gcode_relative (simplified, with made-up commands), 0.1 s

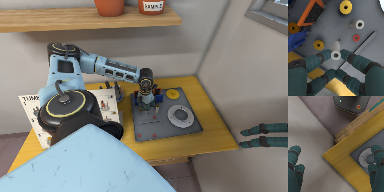R 402 -99 1161, 0 0 -100, -29 96 0, 112, tips 19 -66 131, 19 66 131, -19 66 131, -19 -66 131. L 358 344 917, 0 0 -100, 11 -99 0, 10, tips 19 13 130, 19 -14 131, -19 -7 128, -19 5 128. Base. Head 49 50. Camera 104 60 1469, 42 49 -77, 76 -65 0

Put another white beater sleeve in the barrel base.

T2 G91 G1 X-7.3 Y19.9 Z11.3 A0.0 B-0.2 C8.6 S0.0
